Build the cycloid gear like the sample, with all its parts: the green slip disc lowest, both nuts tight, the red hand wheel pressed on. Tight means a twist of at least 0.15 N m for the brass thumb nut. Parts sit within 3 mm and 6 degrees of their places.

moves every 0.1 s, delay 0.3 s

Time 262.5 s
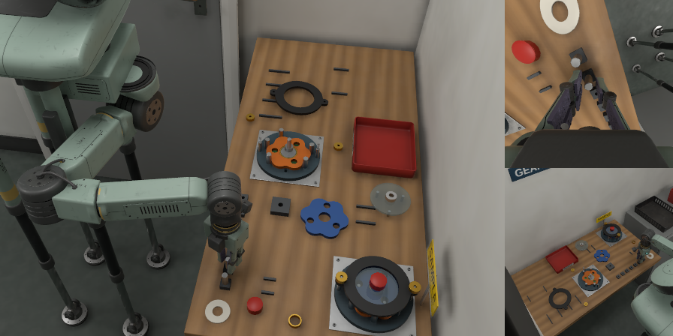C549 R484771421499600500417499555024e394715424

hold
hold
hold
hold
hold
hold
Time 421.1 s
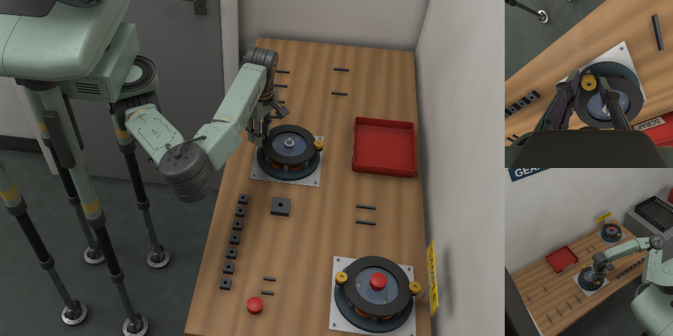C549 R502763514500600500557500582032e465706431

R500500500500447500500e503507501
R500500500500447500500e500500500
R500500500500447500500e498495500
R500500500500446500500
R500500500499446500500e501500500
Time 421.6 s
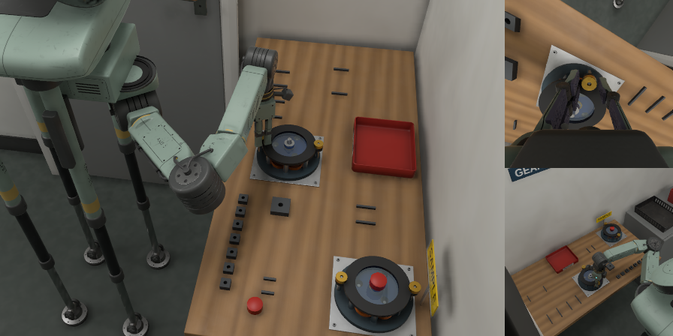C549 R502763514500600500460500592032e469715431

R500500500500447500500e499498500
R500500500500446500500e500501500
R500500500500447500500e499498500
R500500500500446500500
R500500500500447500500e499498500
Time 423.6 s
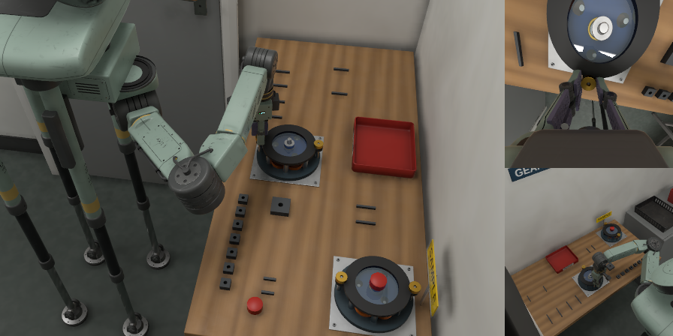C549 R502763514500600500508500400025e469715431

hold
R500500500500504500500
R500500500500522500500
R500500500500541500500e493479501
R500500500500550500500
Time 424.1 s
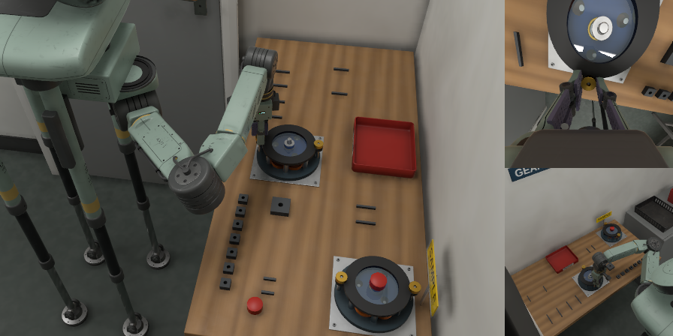C549 R502763514500600500507500400024e469715431

R500500500500551500500
R500500500500552500500
R500500500500551500500
R500500500500552500500e497491502
R500500500500551500500e498495501
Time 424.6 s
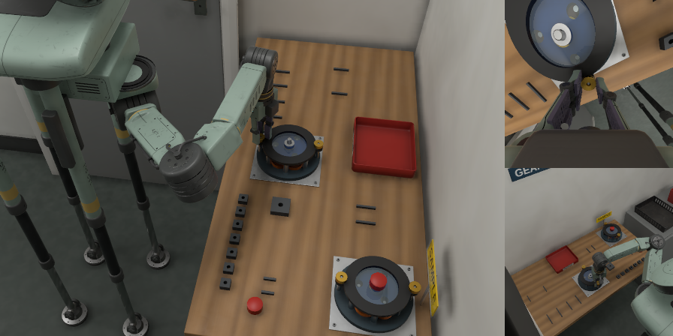C549 R502763514500600500433500425024e466706431

R500500500500552500500e499497501
R500500500500552500500e499498501
R500500500500552500500e500501500
R500500500500551500500e500499500
R500500500500552500500e500501499
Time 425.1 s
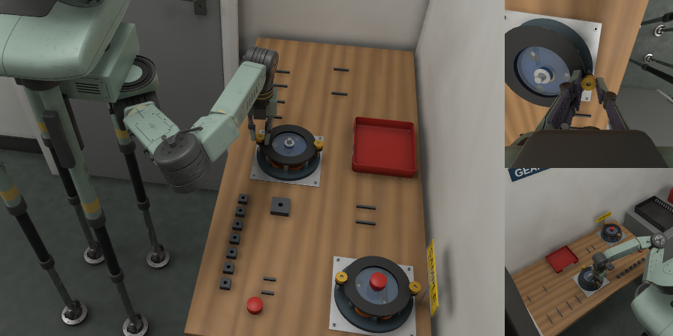C549 R502763514500600500401500514024e464700433

R500500499500552500500e499499500
R500500499500551500500e501505499
R500500499500552500500e500500500
R500500499500551500500e499498500
R500500499500552500500e498497500
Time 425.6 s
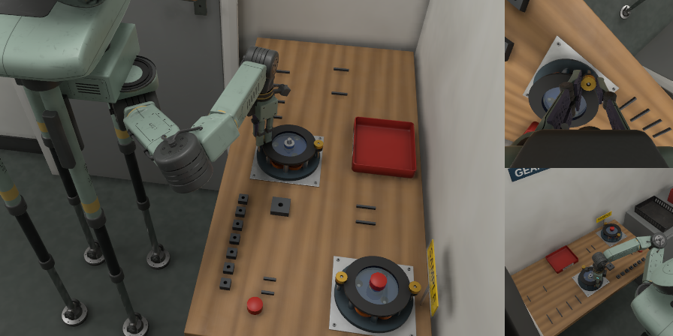C549 R502763514500600500456500590024e463700433

R500500499500552500500e500501500
R500500499500553500500e500500501
R500500499500553500500e500500501
R500500499500553500500e499498501
R500500500500553500500
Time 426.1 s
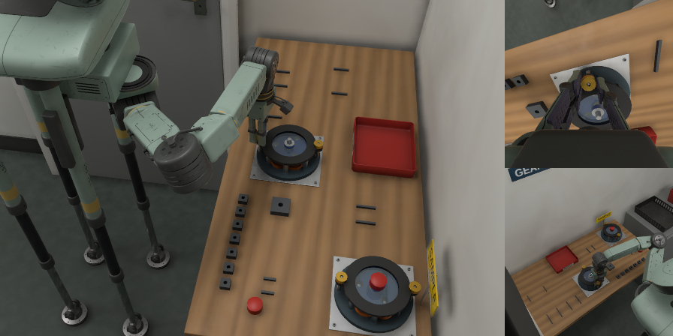C549 R502763514500600500549500587024e463700432

R500500500500550500500e496487504
R499499500500531500500e500498502
hold
R499499500500502500500
hold
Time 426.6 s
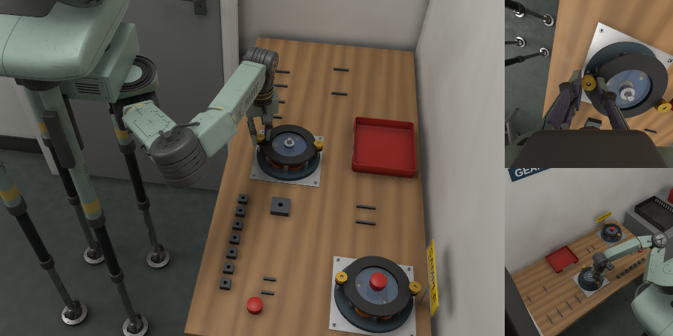C549 R502763514500600500599500514024e462696433

R500500500500501500500
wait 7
R499501500500510500500
R499501500500518500500
R500500499500514500500
R500500500
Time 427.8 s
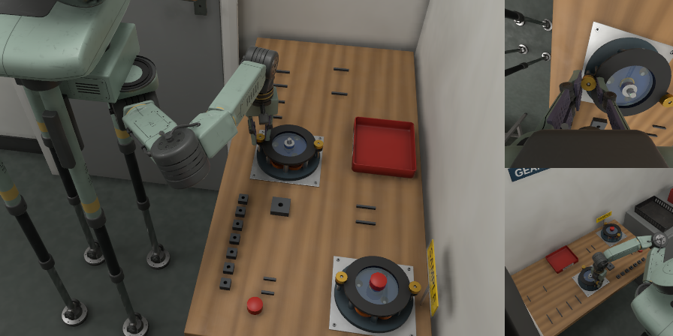C549 R502763514500600500599500510024e462697433

hold
hold
hold
R500500500500500500515
R500500500500500500508
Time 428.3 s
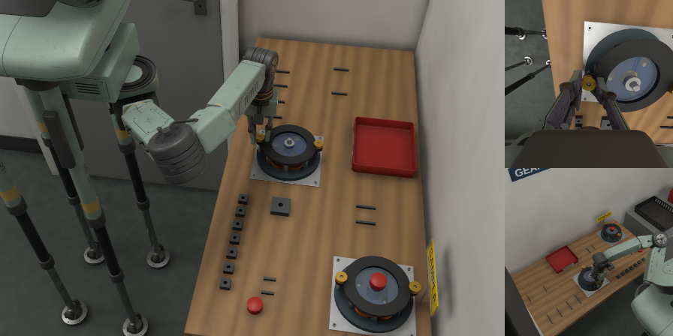C549 R502763514500600500600500493024e461694434

hold
hold
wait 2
R500491499
R500482497500499500500
R499478487500494500500
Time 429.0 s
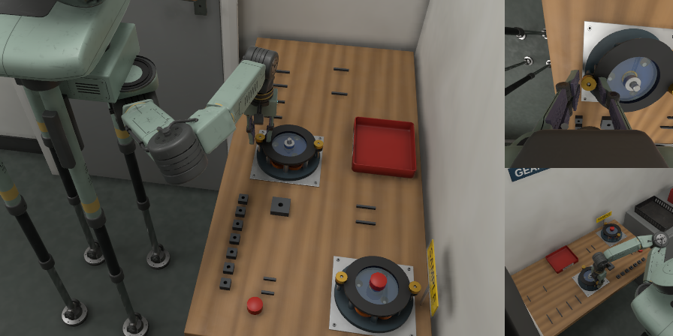C549 R502763514500600500600500493032e461694434

R499481475500489501515
R499489466500485501500e476518482
R498496461500483500500e474524482
R498500459499482500500e472525482
R498501459499481500500
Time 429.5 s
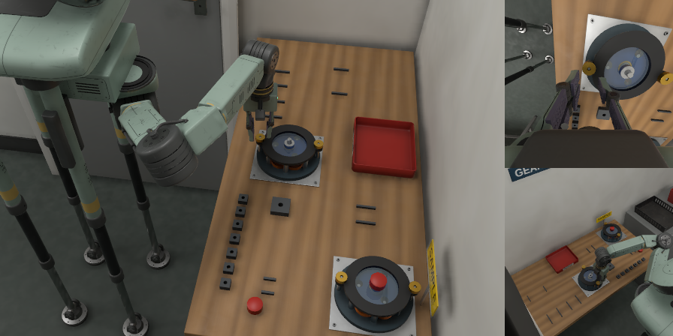C549 R502754508500600500600500501032e455694431

R499501459499481500500
R499500459499482500500e470510492
R498500459499482500500e468503495
R498500459499481500500e468497498
R499500459500482500500e471496500
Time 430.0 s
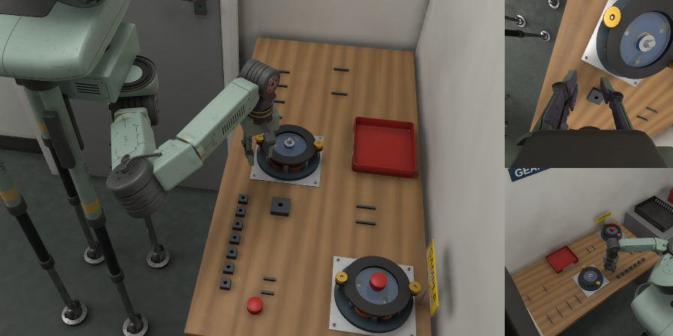C549 R501753484500600500592499538047e436708421

R499500459500482500500e475500500
R498500459499481500500e476498501
R498500460499482500500e480499501
R499500459499482500500e483500501
R499501460500482500500e484495503
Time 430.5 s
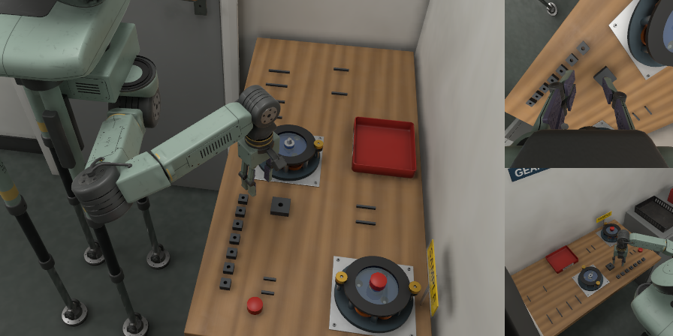C549 R501753462500600501574499567047e421708420

R498500459500482500500e486499502
R498499459499482500500e491505500
R499500460499481500500e493504500
R499501460499481500500e493495502
R498500460499482500500e495495502
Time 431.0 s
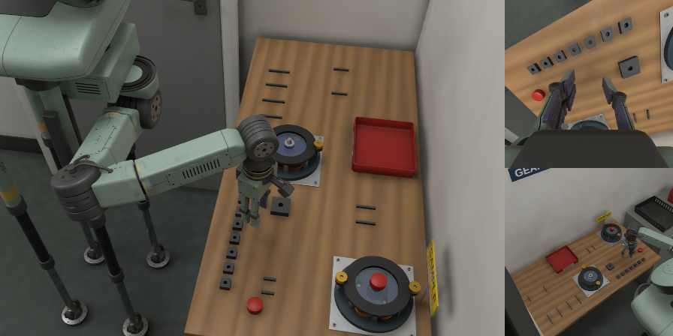C549 R500753439500600501547499588047e413708420

R498499460499482500500
R499500459499482500500
R499500460500482500500
R499501462500482500500e503495501
R499504465499483500500e502491502
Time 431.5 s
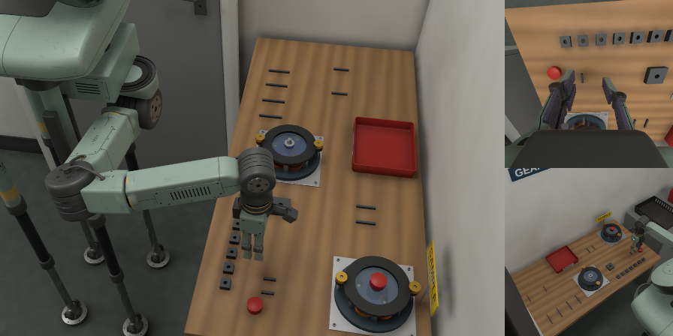C549 R500753419500600500517500599047e411708421

R499513472499487499500
R500523481499492500500
R500529490499496500500
R500529497
R500523500
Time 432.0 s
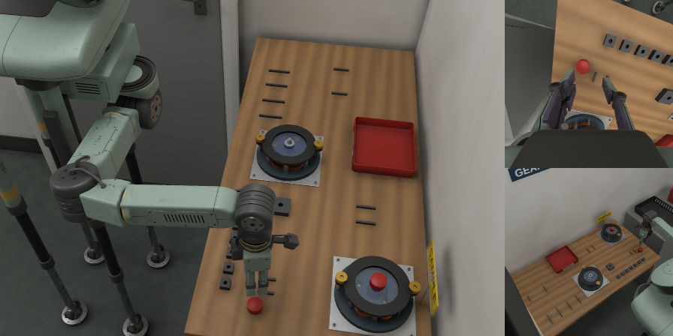C549 R499756399500600501485499599047e413709420

R500516501
R500508500
hold
hold
hold
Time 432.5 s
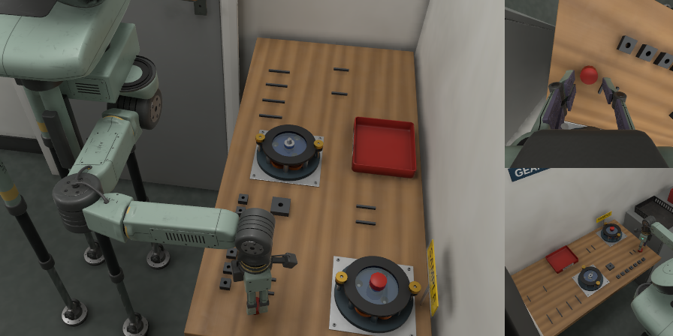C549 R499770396500600500482500598047e412716419

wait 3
R500506500
R500512501
R500514501
R500512500
R500511500
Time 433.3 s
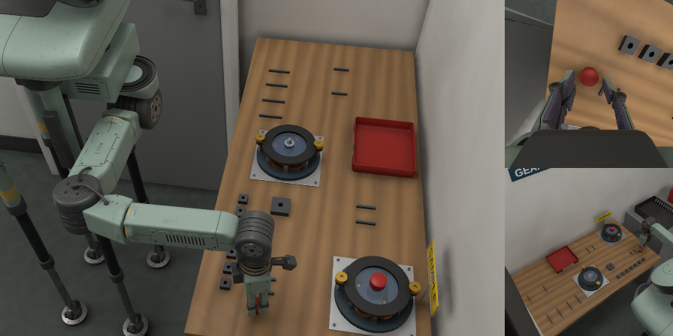C549 R499771397500600500482500598047e412716419

R500510500
R500506500
R500502500
hold
R500500500500500500476
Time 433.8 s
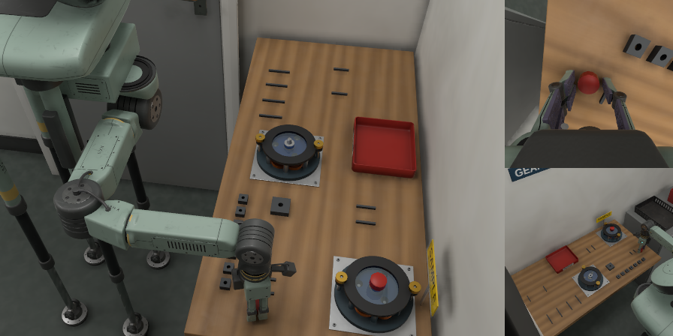C549 R499778397500600500482500598047e412719418

hold
hold
hold
hold
hold
hold
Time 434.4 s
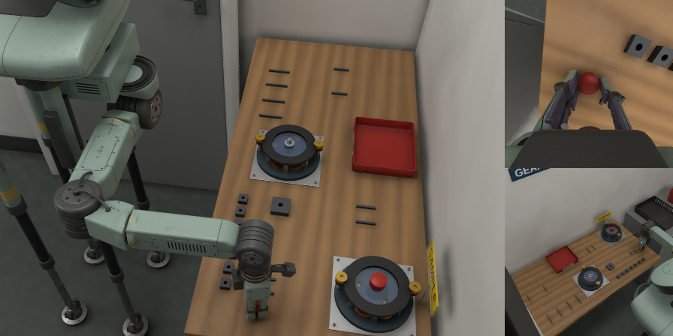C549 R499778397500600500482500598035e411720418

hold
R500499500
R500492500
R500484500
R500482500
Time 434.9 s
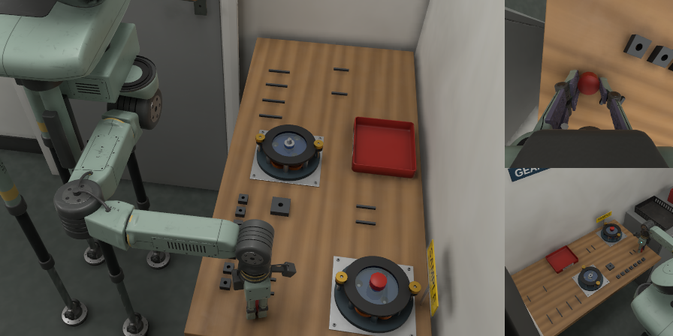C549 R499778397500600500482500598034e411720418

R500485500
R500492500
hold
hold
R501491500
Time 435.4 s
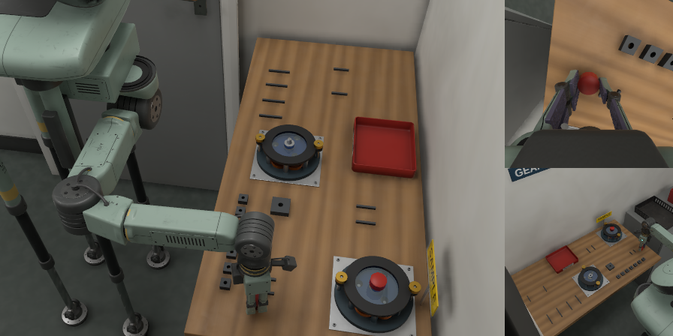C549 R499770397500600500482500598034e412716419

R501479500
R501466503
R501460510
R505468527
R509483543
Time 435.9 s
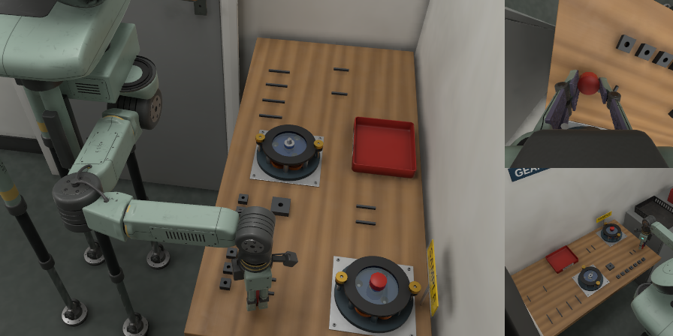C549 R499766397500600500482500598034e412714419

R512493552
R511499553
R511501554
R512500553
R512500553
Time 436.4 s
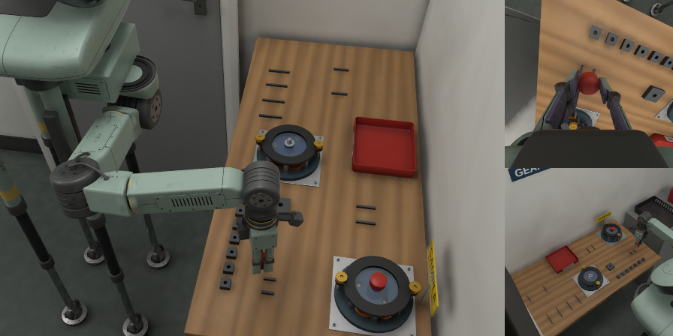C549 R503752414500600499482501598034e414705421

R512501555
R511501554
R511500554
R511500553
R512500554
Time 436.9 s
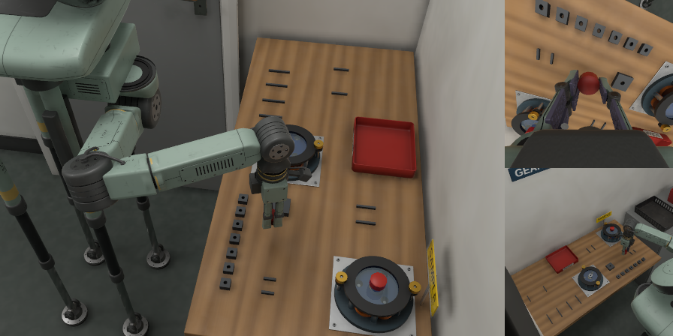C549 R508752443500600499482501598034e421701422

R512500555e538502504
R512500554e543510504
R512500553e543503509
R511500553e542496514
R511500552e545505514
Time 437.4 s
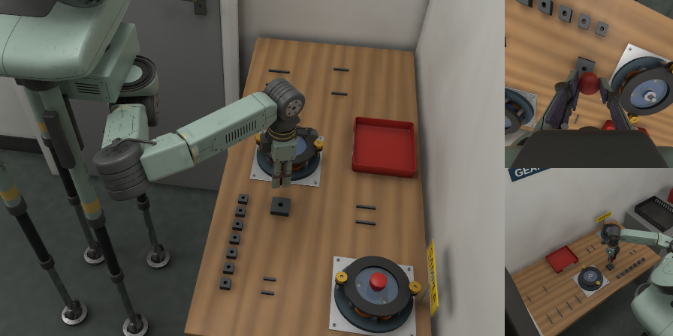C549 R514752473500600499482501598034e438697425

R511501551e545507517
R509504542
R506506532
R504510519
R502512507
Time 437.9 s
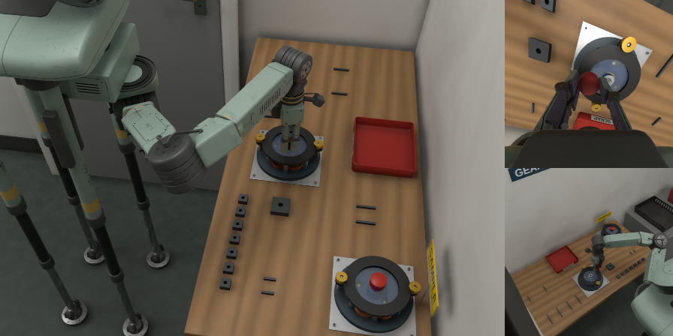C549 R520753502500600499482500598034e463699433

R501508501
hold
hold
hold
hold
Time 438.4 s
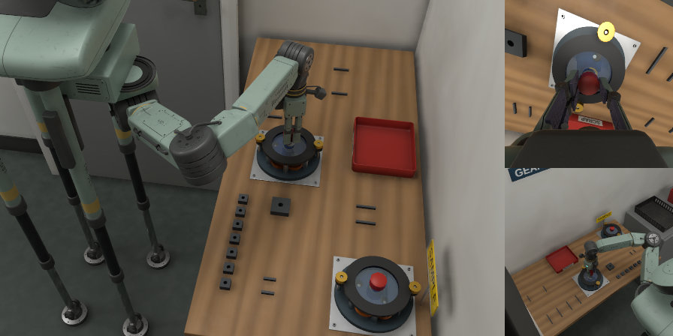C549 R522757511500600500482500598034e471699437

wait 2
R499501500
R499503500
R500504500
R500505500
R500505500
R500505500
R500506500
